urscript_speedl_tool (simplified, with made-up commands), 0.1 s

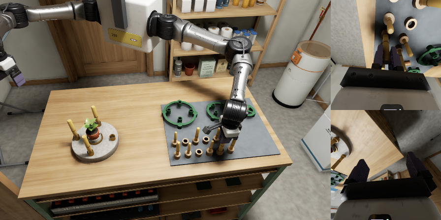R -638 601 727, 0 100 0, -92 0 40, 94. L 269 763 552, 0 100 0, -13 0 99, 17. Base. Camera 882, 2 73 68, 100 -2 0

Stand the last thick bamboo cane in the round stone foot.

right: speedl(in_tool([0.000, 0.000, 0.000, 0.00, 0.00, 0.00]), a=5)
right: rq_move(0)
left: speedl(in_tool([-0.001, 0.000, -0.065, 0.00, 0.00, 0.00]), a=5)
left: rq_move(255)
set_base([0.000, 0.000, 0.00])
